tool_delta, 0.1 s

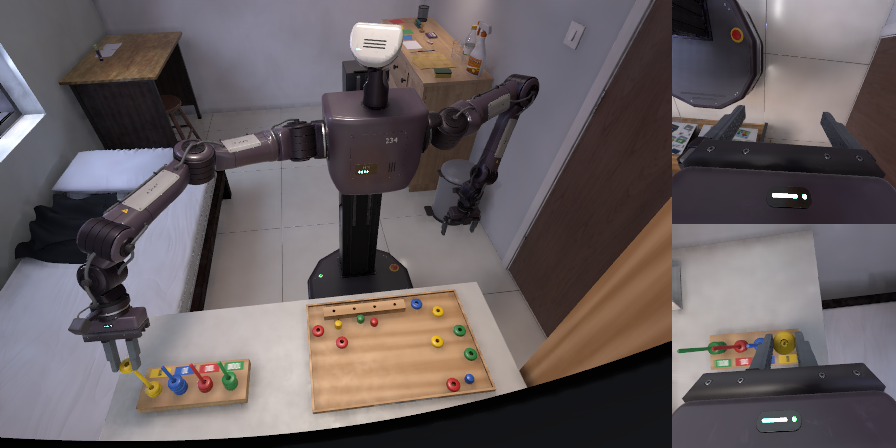R -459 740 315, 5 87 -50, -100 0 -9, 31. L 481 1052 990, 0 100 0, 99 0 12, 110. Base. Camera 1697, -1 71 70, 100 1 0

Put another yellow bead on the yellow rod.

R496500508500500500469 L500500500 B500500500
